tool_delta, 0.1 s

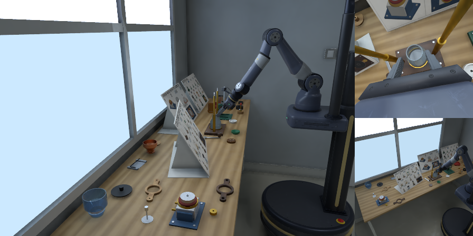R 252 518 1647, -61 77 19, 29 0 96, 60. Base. Camera 1420, -1 31 95, 100 4 0

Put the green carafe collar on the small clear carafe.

R466493484500500500500
